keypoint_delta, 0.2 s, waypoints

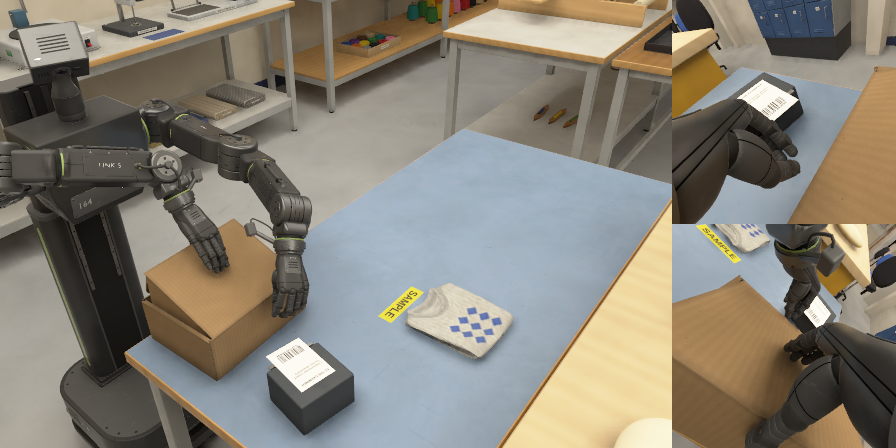R -298 720 1004, -5 100 4, 77 7 -63, 81, tips 13 -11 103, 19 89 104, 5 86 107, -10 90 102, -24 88 86. L -152 786 898, -32 94 -12, -34 0 94, 3, tips 12 -31 104, 18 -47 106, 3 -48 105, -11 -47 102, -23 -49 91. Base. Camera 882, -2 55 84, 100 4 0

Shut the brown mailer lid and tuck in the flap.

R487492507522507484506493496t500505501i499500500m499480500r500500500l500500500 L499501500500499504502499495t500501501i500500499m500500500r500500500l500500500 B500500500
